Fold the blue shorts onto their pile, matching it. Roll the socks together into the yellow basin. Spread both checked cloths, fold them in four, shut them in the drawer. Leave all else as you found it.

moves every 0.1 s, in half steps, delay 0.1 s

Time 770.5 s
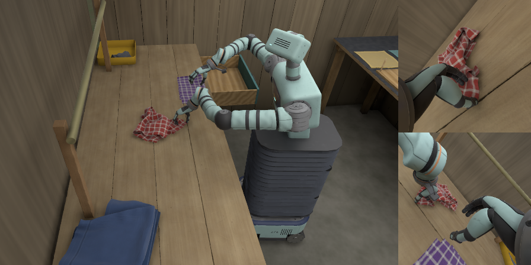C541 R506733624469594487414466463050t513508605i517571605m503571605e586702696 L487769582498600500598502522042t512488605i518434605m504434605e537713518

Lt500495500i500504501m500505501
Li500505500m500505500
Lt500495500i500505500m500506500
Lt500495500i500505500m500506500
Lt500495500i500505500m500505500
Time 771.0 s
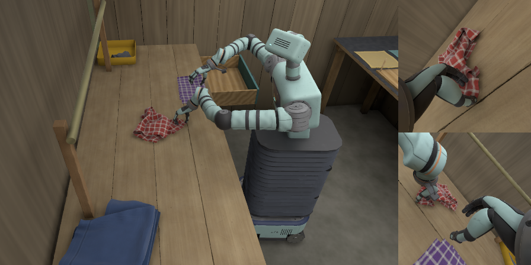C541 R505733624469594487414466463050t513508605i517571605m503571605e586702696 L486769582497600499598503522034t512483605i518436605m504438605e537713518

Lt500495500i500505500m500506500
Lt500495500i500501500m500506500
Lt500495500m500506500
Lt500495500m500506500
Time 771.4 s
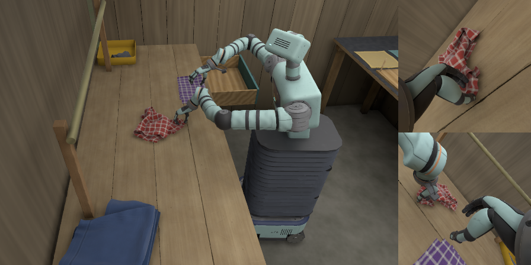C541 R505733624469594487414466463050t513508605i517571605m503571605e586702696 L486769582497600500598503522025t512478605i518437605m504443606e537713518

Lt500495500m500506500
Lt500495499m500506499
Lt500494499m500507499
Lt500495500m500501499
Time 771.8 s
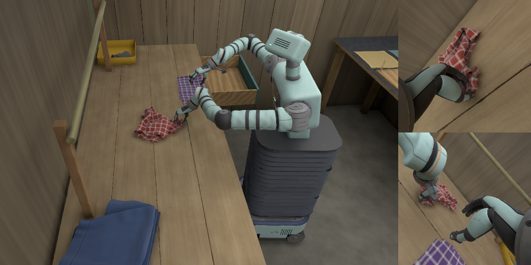C541 R505733624469594487414466463050t513508605i517571605m503571605e586702696 L486769582498600500598502522017t512472604i518437605m504448606e537713518

Li500500501
R501500498 Lt500497500
Lt500495500
Lt500495500
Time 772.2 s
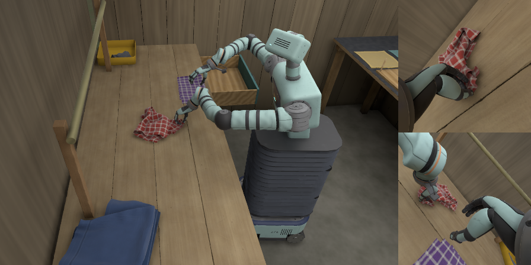C541 R506733624469594487414466463050t513508605i517571605m503571605e586702696 L487769582497600500598503522013t512468605i518436606m504448605e537713518

Lt500495500i500500499
Lt500494499
Lt501493498i500505499m500501499
Lt502482491i500515498m500506498
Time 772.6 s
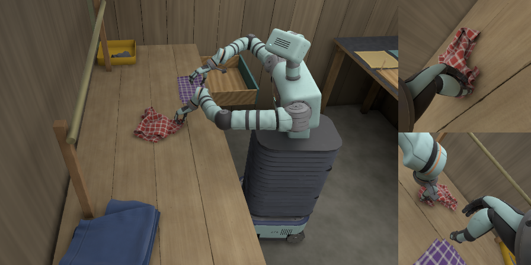C541 R506733624469594487414466463050t513508605i517571605m503571605e586702696 L487769582498600500598502522007t512462604i517436605m504448605e537713518

Lt504472482i500523494m500510495
Lt505472479i499524492m501512494
Lt503479485m501510496
Lt503483488i499518494
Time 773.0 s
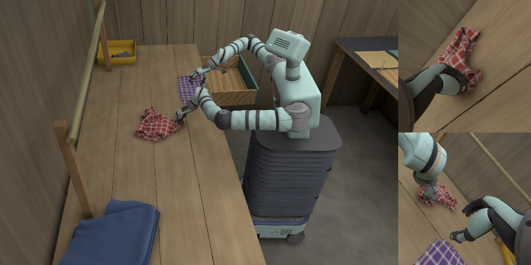C541 R505733624469594487414466463050t513508605i517571605m503571605e586702696 L486769582498600500598502522000t514447597i518445603m504455602e537714518

Lm500505498
Lt504483487i500519493
Lt504482487m500503498
Lt499513507i499499502m500497504
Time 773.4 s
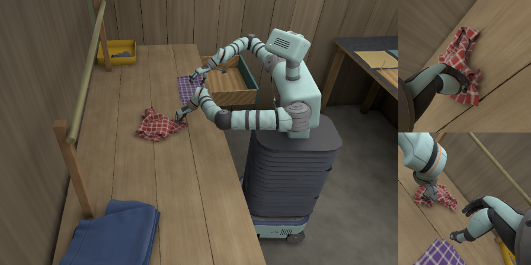C541 R506733624469594487414466463050t513508605i517571605m503571605e586702696 L487769582498600500598502522000t513446597i519446603m504458601e537714518

Lt499513507i499500502m500498504
Lm500499503
Li499503501m500502502
Lm500503501
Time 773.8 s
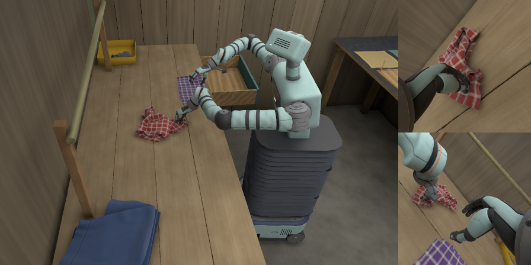C541 R506733624469594487414466463050t513508605i517571605m503571605e586702696 L487769582498600500598502522000t514455603i518446605m504459604e537713518

Li500504501m500503501
Li500503500
Lt501488495i500510497m500503498
Lt503474486i499519492m501508495
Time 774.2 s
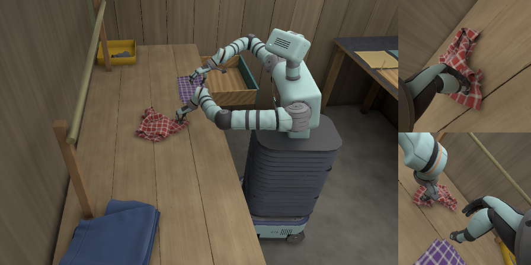C541 R506733624469594487414466463050t513508605i517571605m503571605e586702696 L486769582498600500598502522000t514456603i518448606m504462605e537713518

Lt505467477i498524488m501511492
Lt505470479m501509494
Lt507478483i498519490
Lt506486489i498511494m500503498
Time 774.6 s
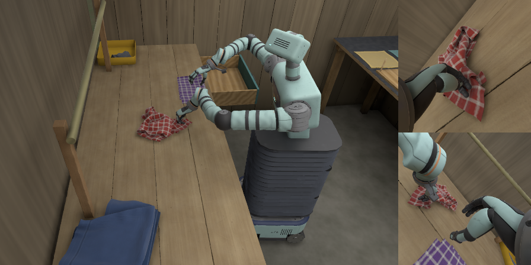C541 R505733624469594487414466463050t513508605i517571605m503571605e586702696 L487770582499600500598501522000t511439595i518460600m504470600e537714518

Lt506487490i499510495
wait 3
L503496499
L504488497
L505478496500500504500
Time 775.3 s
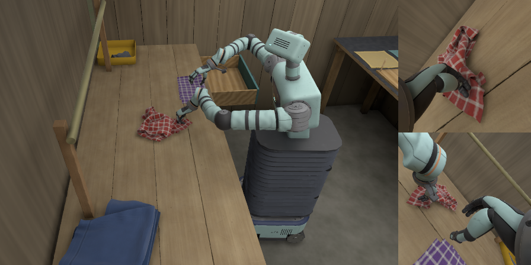C541 R505733624469594487414466463050t513508605i517571605m503571605e586702696 L487770582499600500598501522000t510439595i517460600m504470600e537713518

L505470496
L506468497499502506500
L507468495498502508500
L507468495498502508500
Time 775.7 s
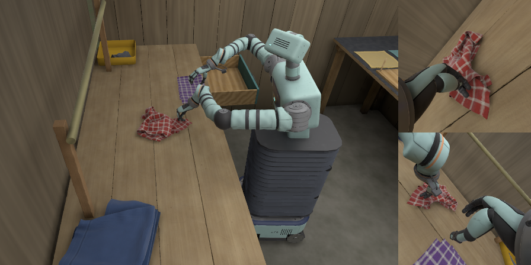C541 R505733624469594487414466463050t513508605i517571605m503571605e586702696 L488763582495600499598505521000t510439595i517460600m504470600e536710516

L510470494498502508500t505499499i500504499m500497501
L512470495497504510500t505501498
L512470495497502510500t504502500i500503499m499497502
L510476494498502508500t502500499i500505497m499498501
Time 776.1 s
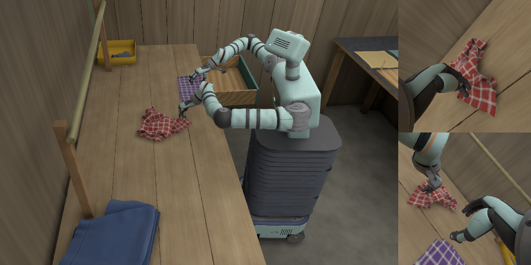C541 R505733624469594487414466463050t513508605i517571605m503571605e586702696 L489756581488599498597513519000t512440594i518459601m504469599e535706513

L507484495t501506505i501500499m498495503
L504492497t500513508i502494501m498493503
Lt499519510i502489503m498492504
hold
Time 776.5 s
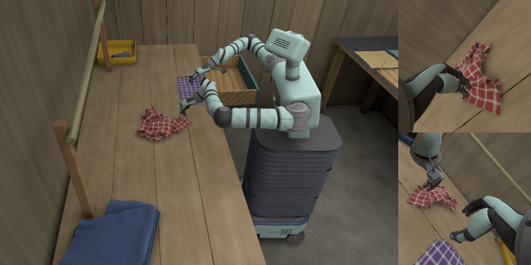C541 R505733624469594487414466463050t513508605i517571605m503571605e586702696 L490753580485599497597515518000t511444597i519458601m503465602e535705512

hold
L503504499i501496501
L503508499501500498500t498518506i501493502m499492503
L502512501502500496500t498528506i502485502m499479503
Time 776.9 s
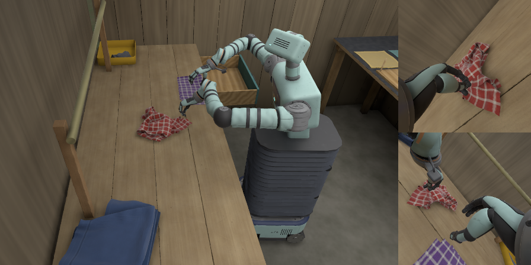C541 R505733624469594487414466463050t513508605i517571605m503571605e586702696 L490754580486599497597515518000t512450601i520453602m503463603e535706513

L500512500501500494500t497536505i501480502m499474502
L500510500t498529502i499484500m500477501
L502510501502500496500t500518499i499492500m501487499
L502510501502500496500t501509499i498497501m501494500
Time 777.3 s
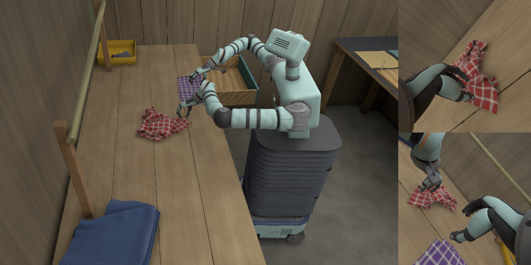C541 R505733624469594487414466463050t513508605i517571605m503571605e586702696 L490757581489599498598511518036t510483606i521433604m502437605e535707513

L502510501500500496500
L502512501500500496500t501502500
L500512500502500496500i499501500
L501510498502500496500t501500499
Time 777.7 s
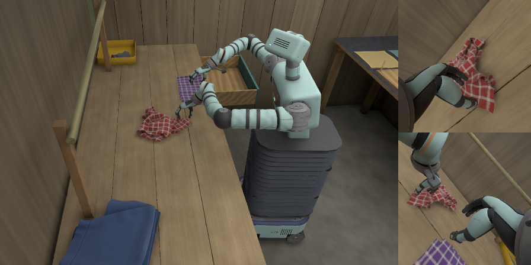C541 R505733624469594487414466463050t513508605i517571605m503571605e586702696 L490759581492600498598508518045t511489605i519432605m503433605e536709514

L501510498500500496500
L500510500500500496500
L502510501502500496500t501500500i499500500
L502514501502500496500
